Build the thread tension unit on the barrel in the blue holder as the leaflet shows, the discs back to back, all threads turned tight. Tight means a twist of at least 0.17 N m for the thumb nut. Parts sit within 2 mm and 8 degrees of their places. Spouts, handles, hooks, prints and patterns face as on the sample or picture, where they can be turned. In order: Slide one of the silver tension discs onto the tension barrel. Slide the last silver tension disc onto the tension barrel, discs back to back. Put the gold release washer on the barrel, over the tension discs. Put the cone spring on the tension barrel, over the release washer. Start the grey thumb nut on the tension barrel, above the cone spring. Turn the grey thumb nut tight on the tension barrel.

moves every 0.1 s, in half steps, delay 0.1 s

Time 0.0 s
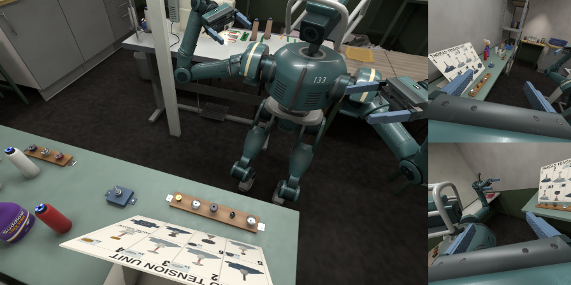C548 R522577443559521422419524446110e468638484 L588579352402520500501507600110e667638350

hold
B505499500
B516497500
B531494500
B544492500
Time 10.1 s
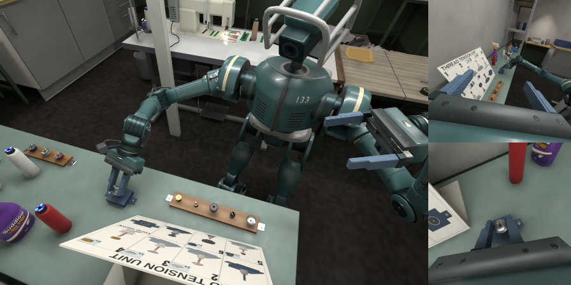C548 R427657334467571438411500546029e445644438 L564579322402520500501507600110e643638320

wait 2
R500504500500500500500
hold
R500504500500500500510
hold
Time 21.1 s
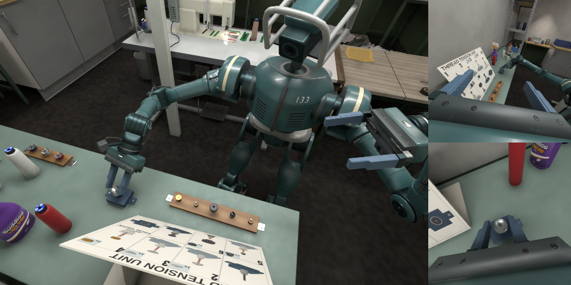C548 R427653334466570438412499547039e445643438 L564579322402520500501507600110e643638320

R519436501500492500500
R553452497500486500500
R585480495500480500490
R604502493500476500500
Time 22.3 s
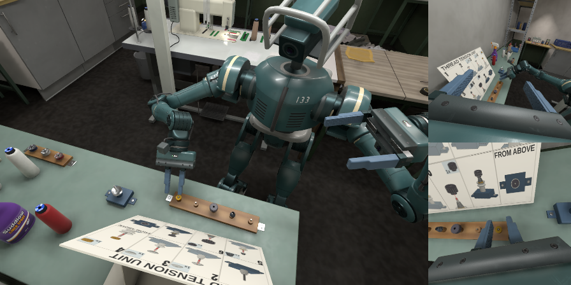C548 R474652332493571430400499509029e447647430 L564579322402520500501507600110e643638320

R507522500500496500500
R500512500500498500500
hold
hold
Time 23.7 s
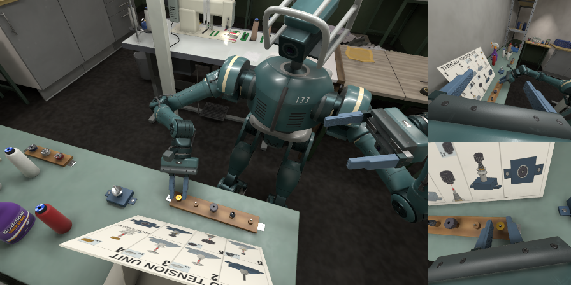C548 R477660332496571429400499505029e448650432 L564579322402520500501507600110e643638320

hold
hold
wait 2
R500488500
R500474500
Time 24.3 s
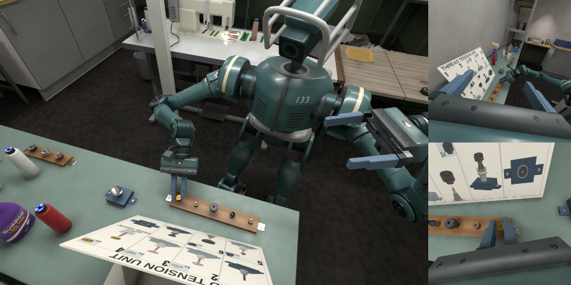C548 R477660332496571429400499505016e448650432 L564579322402520500501507600110e643638320

R500456500500504500500
R493444500500510500500
R473436501500514500500
R447434503500518500500
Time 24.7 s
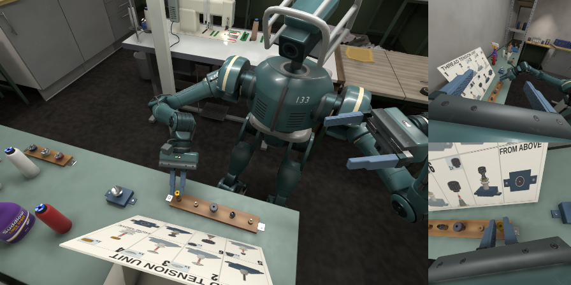C548 R476653332494571430400499507016e448647429 L564579322402520500501507600110e643638320

R422450505500520500500
R407470505500522500500
R400486505500522500500
R397494506500520500500
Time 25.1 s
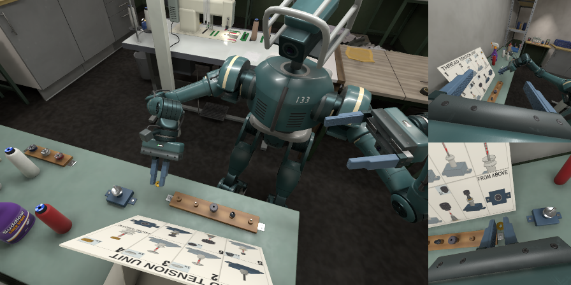C548 R463641332484571431402499521016e446641429 L564579322402520500501507600110e643638320

R400496505500520500500
R407498505499520502500
R420500504499518502500
R437506504500514500500
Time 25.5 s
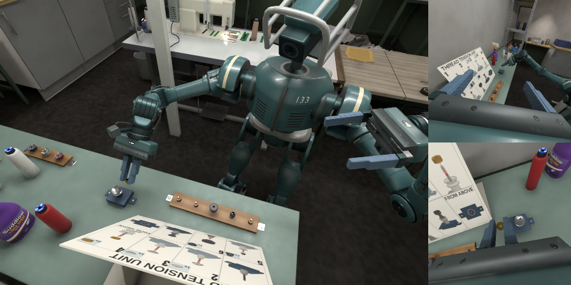C548 R439640334472571435408499538016e445639433 L564579322402520500501507600110e643638320

R453516502500512500500
R468524500500510500500
R486524500
R496518502
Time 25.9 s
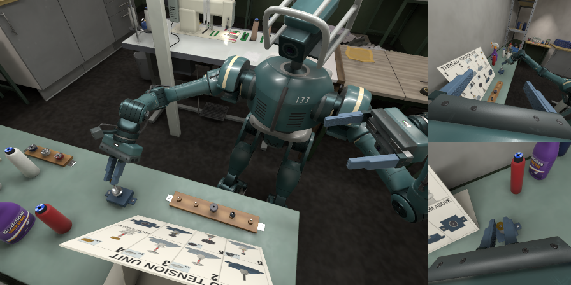C548 R428642334467571438411499546016e444639434 L564579322402520500501507600110e643638320

R500510500
hold
hold
hold
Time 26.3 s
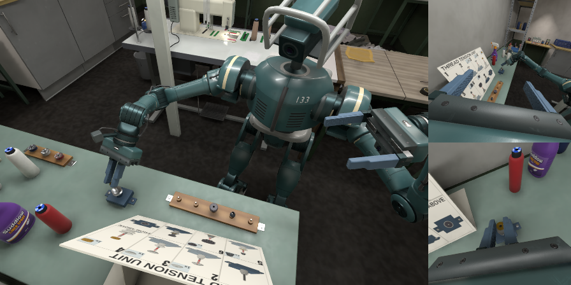C548 R427645334466571438412499547016e445640435 L564579322402520500501507600110e643638320

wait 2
R500504500
R500510500
R499512502
R500510500
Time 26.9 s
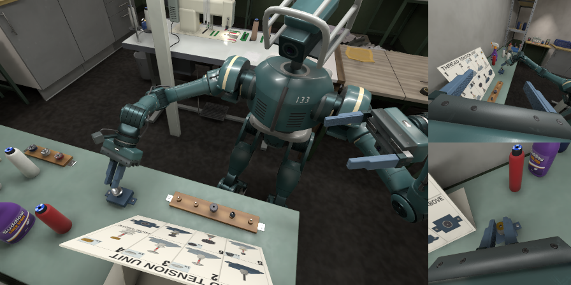C548 R427646334466571438412499547016e445641435 L564579322402520500501507600110e643638320

R500506500
hold
hold
hold
R500510500
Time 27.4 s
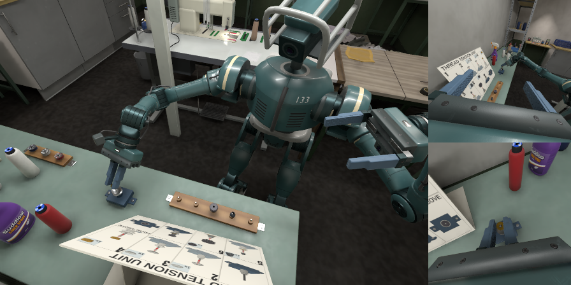C548 R427648334466571438412499547016e445641436 L564579322402520500501507600110e643638320

R500520500
R500524500
R500522500
R500516500
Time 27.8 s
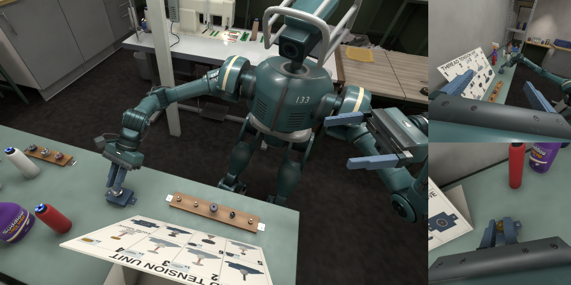C548 R427651334466571438412499547016e445642437 L564579322402520500501507600110e643638320

R500510500
R500504500
R500502500
hold
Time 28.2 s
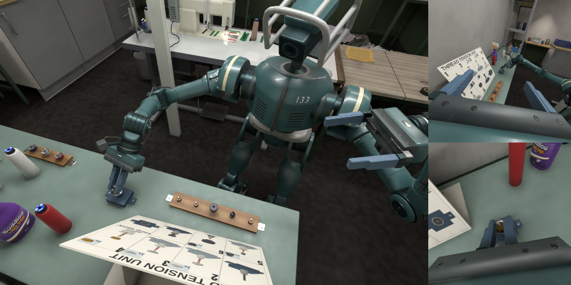C548 R427654334466571438412499547016e445643438 L564579322402520500501507600110e643638320

hold
R500500500499500502510
hold
hold
hold
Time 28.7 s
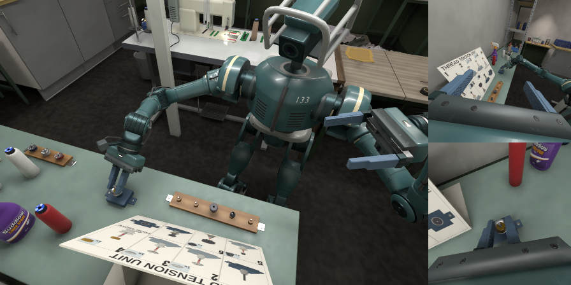C548 R427654334466570437412498547026e445643438 L564579322402520500501507600110e643638320

hold
hold
R500486500
R502470501
R510452499501496498500
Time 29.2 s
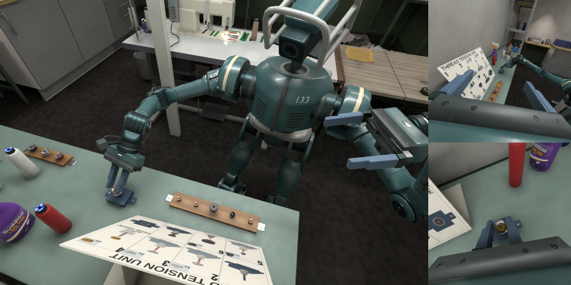C548 R427652334466570437412499547026e445643438 L564579322402520500501507600110e643638320

R522442496501490498500
R554454491500484500500
R587476486500480500500
R599494482500478500500
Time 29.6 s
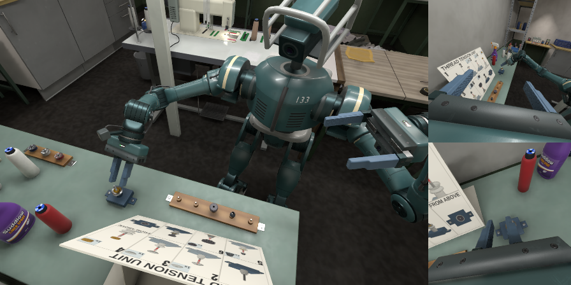C548 R436642333472571435408499539026e445640434 L564579322402520500501507600110e643638320

R602504482500476500500
R603508483500476500500
R603508483500476500500
R600508483500476500500
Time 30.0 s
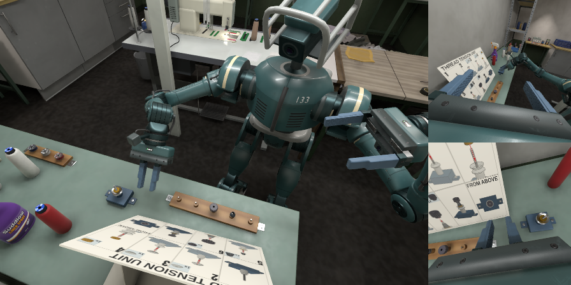C548 R458643329483571431402499522026e446642428 L564579322402520500501507600110e643638320

R599508482500476500500
R600508483500476500500
R600506483500476500500
R603506483501476498500
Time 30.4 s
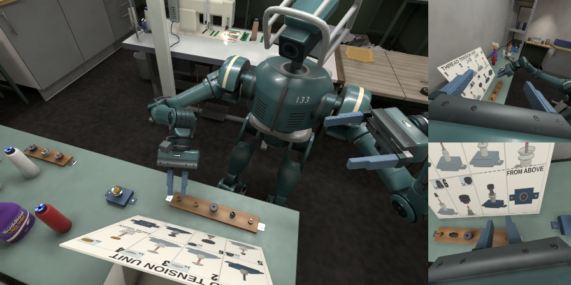C548 R478644326494570429400498506026e449644420 L564579322402520500501507600110e643638320

R600506483499476497500
R600508483498476499500
R599512485500476500500
R592518485500478500500
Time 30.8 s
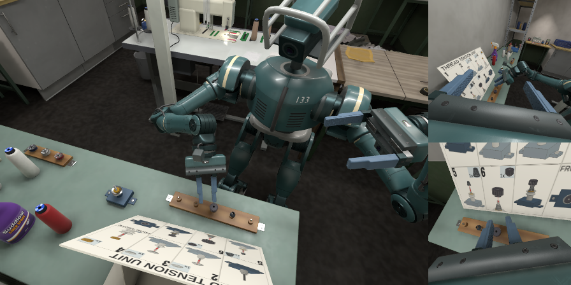C548 R503646322510570430401499486026e455646409 L564579322402520500501507600110e643638320

R579524486500480500500
R559530491500484500500
R538534494500488500500
R517530497498492499500
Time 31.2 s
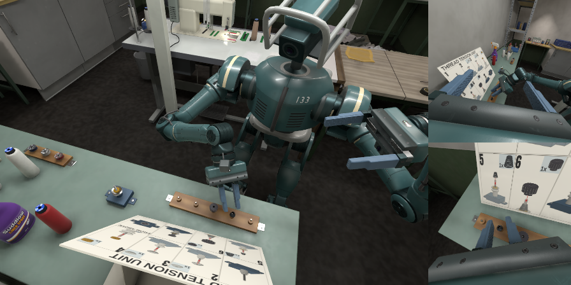C548 R519652319519571432404499472026e461649401 L564579322402520500501507600110e643638320

R506522499500494500500
R500512500
hold
hold
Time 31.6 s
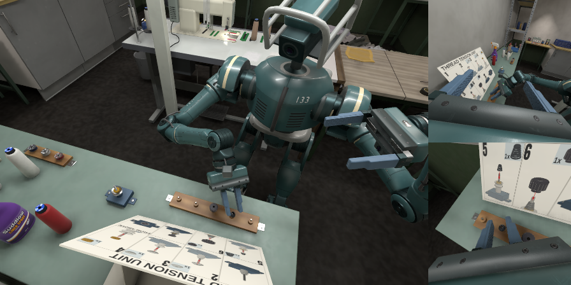C548 R520656319521571432405499469026e462652402 L564579322402520500501507600110e643638320

hold
R500508500
R500516500
R500520500
R500520500
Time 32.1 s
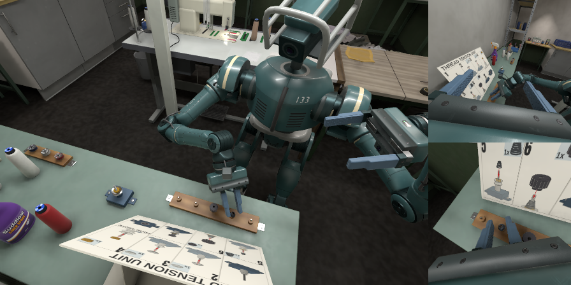C548 R520658319521570432405499469026e462653403 L564579322402520500501507600110e643638320

R499516502
R500510500
R498504499
R500502500
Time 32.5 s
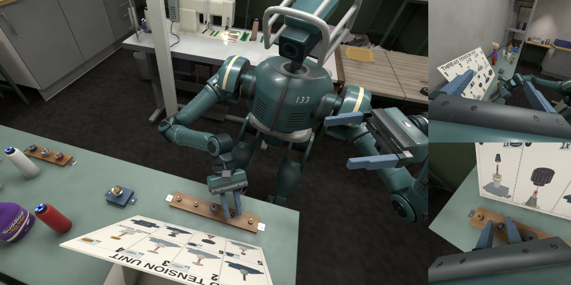C548 R520661319521571432405499469026e462654404 L564579322402520500501507600110e643638320

hold
R500500500500500500486
hold
hold
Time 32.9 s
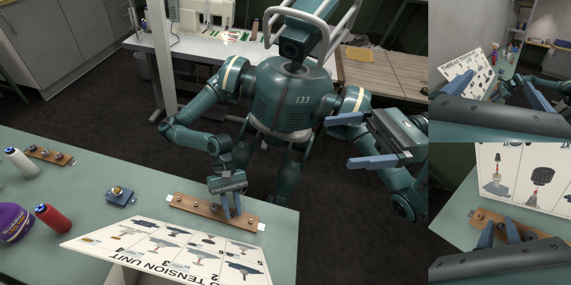C548 R520661319521571432405499469020e462655405 L564579322402520500501507600110e643638320

hold
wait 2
R502488501
R502472501
R502450501498504499500
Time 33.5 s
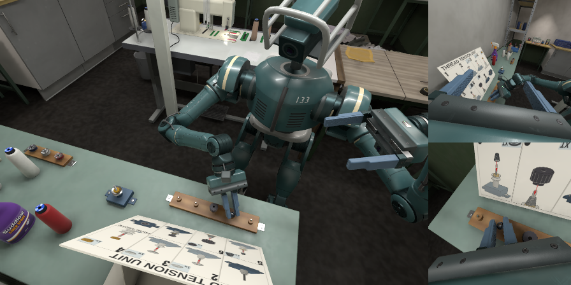C548 R520661319521572433405499469016e462654404 L564579322402520500501507600110e643639320

R496424502494510498500
R474394507489516498500
R447420518500520500500
R422456512502522501500
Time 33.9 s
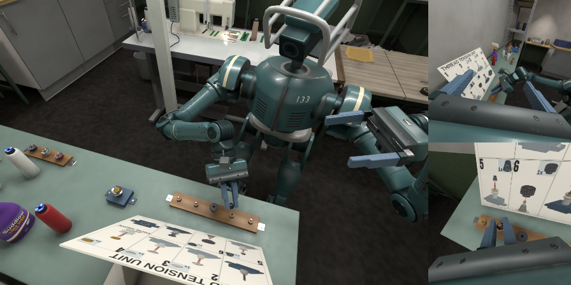C548 R516647320516570430403499477015e461648401 L564579322402520500501507600110e643638319

R408474515500524500500
R400486517500524500500
R398496516500522500500
R398498516500522500500
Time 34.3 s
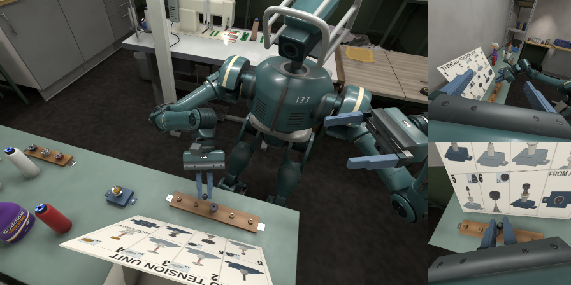C548 R495641323503570429400499495015e455644408 L564579322402520500501507600110e643639320

R400498517500522500500
R400498517500522500500
R400498517500522500500
R400498517502524501500
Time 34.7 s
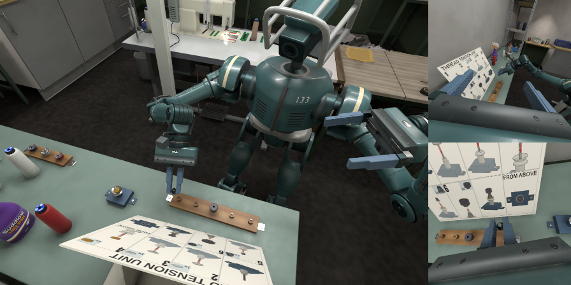C548 R473641327492570429401499511015e449643420 L564579322402520500501507600110e643639320

R398498518502524501500
R400498517500522500500
R400496517499522502500
R402498516499522502500
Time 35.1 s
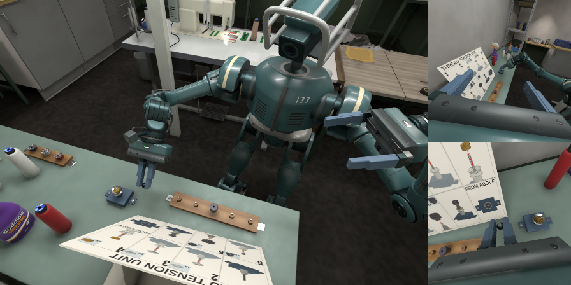C548 R451640330480571432404499528015e446641428 L564579322402520500501507600110e643639320

R410500516500520500500
R423504514500518500500
R438508509500516500500
R457518507500512500500
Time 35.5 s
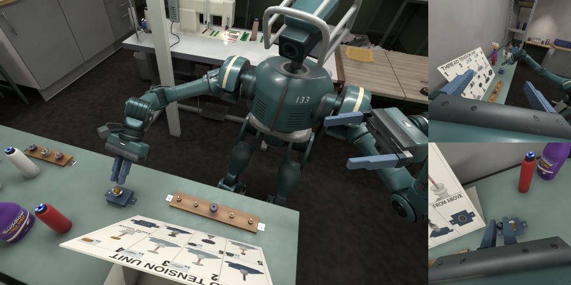C548 R432641334470570436409499542015e445639433 L564579322402520500501507600110e643638320

R471524504500508500500
R486524503502506501500
R497518501
R500510500
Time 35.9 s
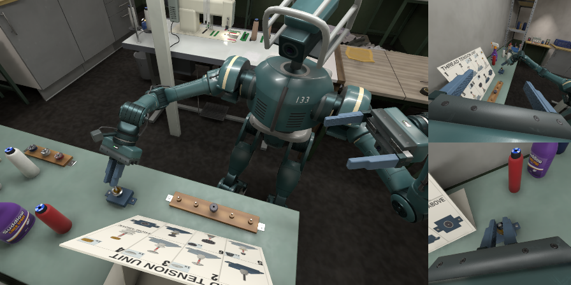C548 R427645335466571438412499547015e445640435 L564579322402520500501507600110e643638320

hold
hold
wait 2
R501506498
R502512497
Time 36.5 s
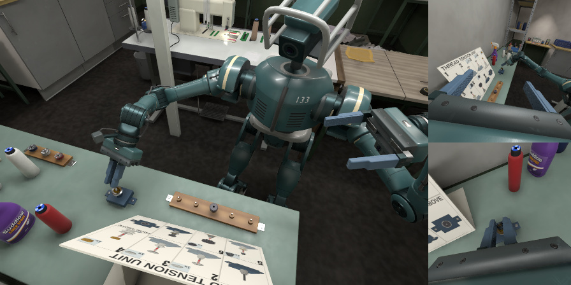C548 R427646335466571438412498547015e445640436 L564579322402520500501507600110e643638320

R502518497
R501520498
R500520500
R499516502
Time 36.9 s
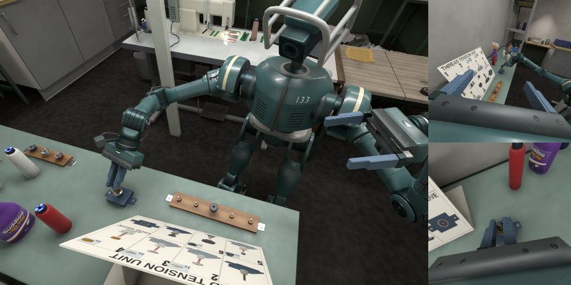C548 R427650334466571438412498547015e445642436 L564579322402520500501507600110e643638320

hold
R500502500
hold
hold
R500506500
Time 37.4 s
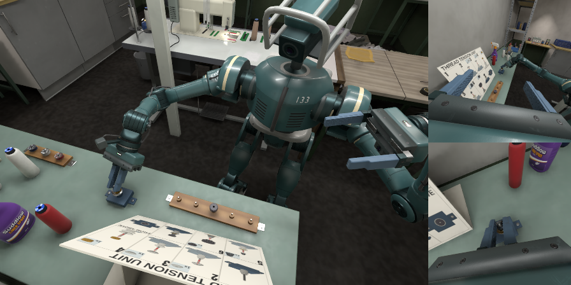C548 R427652334466571438412498547015e445642437 L564579322402520500501507600110e643638320

R500510500
R500510500
R500506500
hold
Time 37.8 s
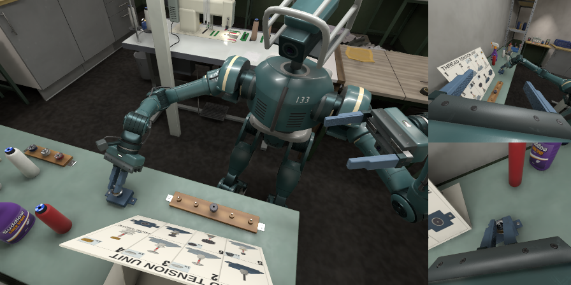C548 R427653334466571438412498547015e445643437 L564579322402520500501507600110e643638320

hold
hold
R500502500500500500511
hold
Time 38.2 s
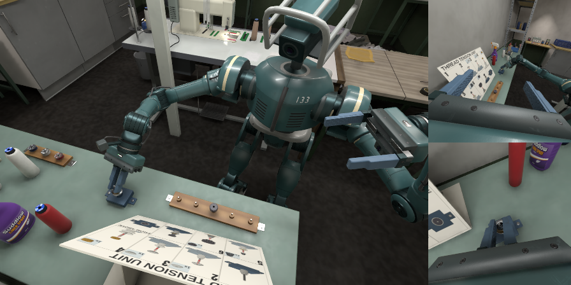C548 R427653334466571438412498547016e445643437 L564579322402520500501507600110e643638320

hold
hold
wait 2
R500484500
R502468501500498500500
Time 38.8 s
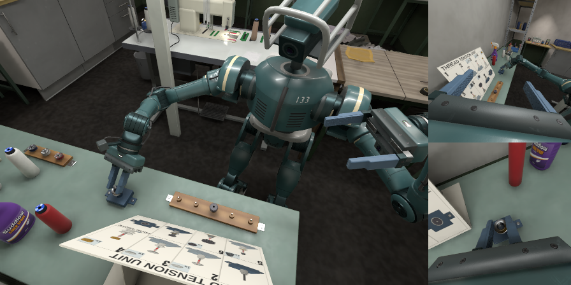C548 R427654334466571438412498547026e445643437 L564579322402520500501507600110e643638320

R510452499504492501500
R520446499509486501500
R542458495515478503500
R563480492519472503512
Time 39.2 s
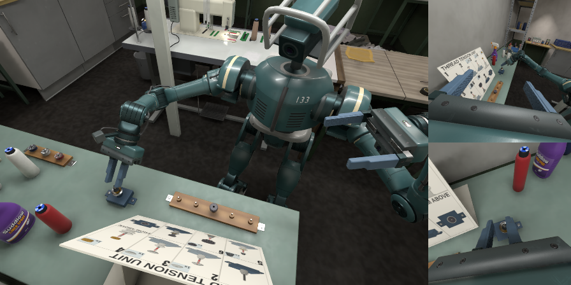C548 R429644334469572439409496542026e445639434 L564579322402520500501507600110e643638320

R572494490519470503500
R572502490519468503500
R573506491521468502500
R573508491522470503500
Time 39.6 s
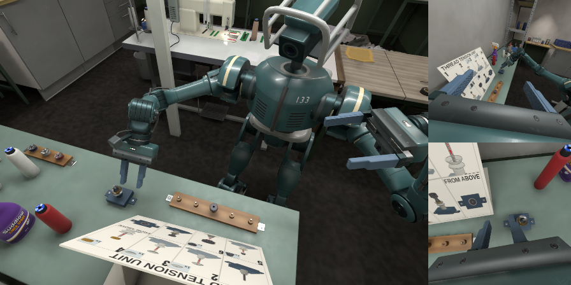C548 R446642332481581445402489517038e445637426 L564579322402520500501507600110e643638320

R573508491521470505500
R573508491519470503500
R573508491521470502500
R573506491521468502500
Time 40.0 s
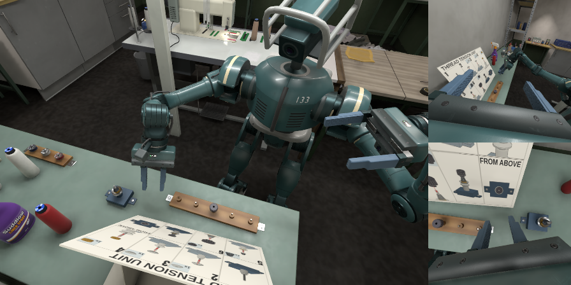C548 R462644330490589456401485492038e448635416 L564579322402520500501507600110e643638320

R572506490519468503500e515470460
R573508491521470505500e512454465
R573506491521470505500e516452462
R573508491522470503500e521452458
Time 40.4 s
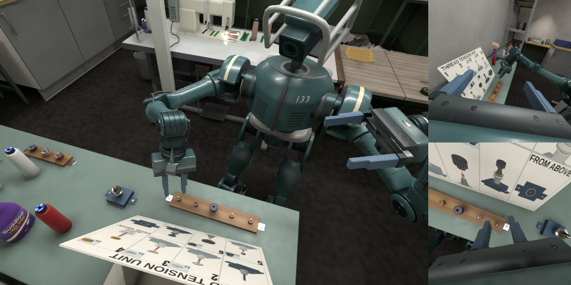C548 R478646328497595469407486467038e451629407 L564579322402520500501507600110e643638320

R573508491521470502500e525452456
R573512491519470503500e532458456
R572516490519468503500e536464454
R567524490519470503500e539470456
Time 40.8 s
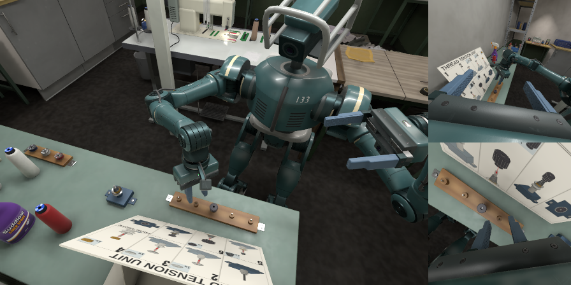C548 R494648326500599484417491445038e457619397 L564579322402520500501507600110e643638320

R553532492518474502500
R538536494516478501500
R521530497512484501500
R507522500506490502500
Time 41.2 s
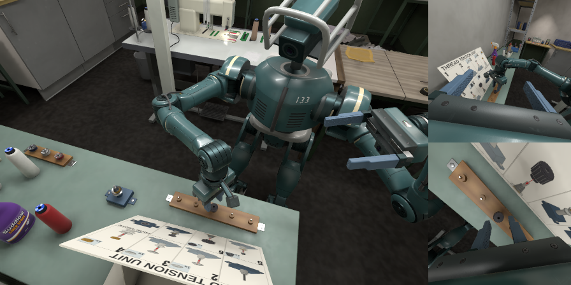C548 R504655324500600497429498429038e465616388 L564579322402520500501507600110e643638319

R500512500
R500504500501498498500
hold
hold
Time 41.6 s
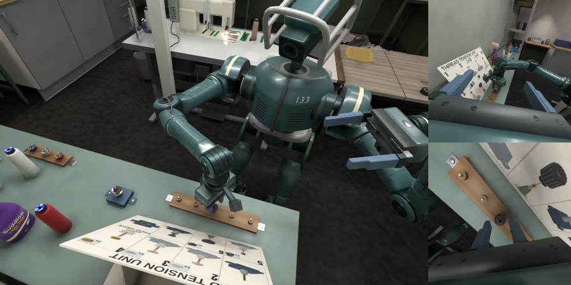C548 R504658324500600499432499427038e466617387 L564579322402520500501507600110e643638320

R498510499
R497522501
R497522501
R498514499
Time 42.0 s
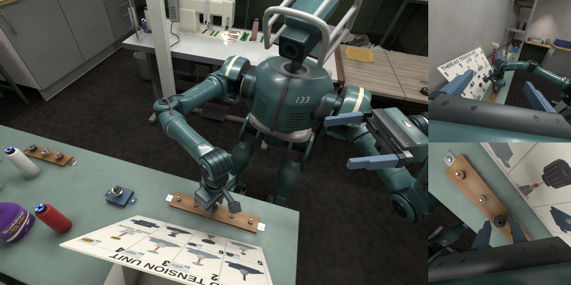C548 R504660325500600500432500427038e466618387 L564579322402520500501507600110e643638320

R498508499
hold
hold
R502500501499500502484
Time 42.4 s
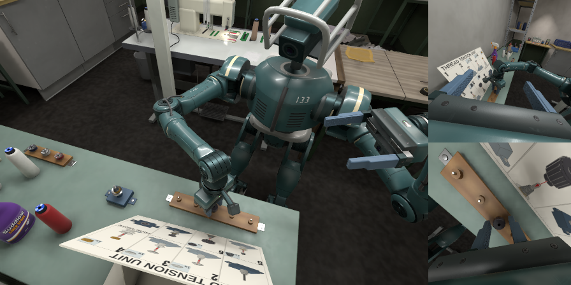C548 R504662324500600499432500427038e466619388 L564579322402520500501507600110e643638320

hold
R500500500500500500500
hold
hold
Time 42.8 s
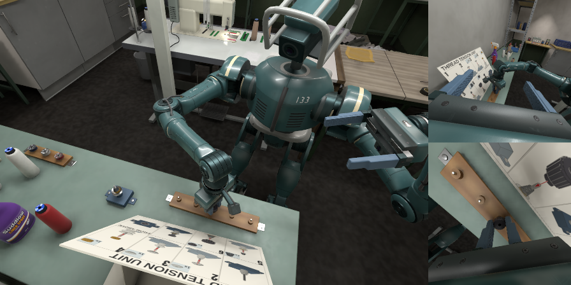C548 R504662324499600499432499427025e466619388 L564579322402520500501507600110e643638320

hold
R500486500
R500472500500498500500
R499456502500488500500e504468498
R494444501500476500500e501454503
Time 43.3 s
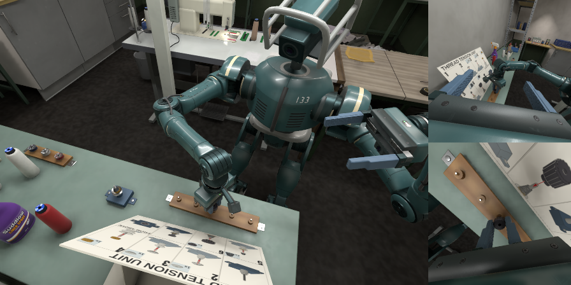C548 R504660324500600499432499427025e466618387 L564579322402520500501507600110e643638320

R482440502500468500500e496450509
R467442507500464500500e492448516
R450458510500462500500e483464525
R437470508500464500500
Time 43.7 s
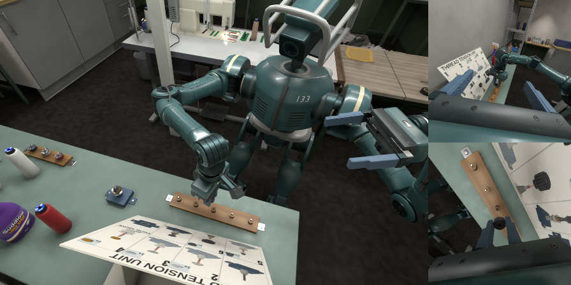C548 R500647325500600499450499413025e465607390 L564579322402520500501507600110e643638320

R431482509501464498500
R431490509500464500500e478482533
R428496510502462501500e479482534
R428496510500462500500
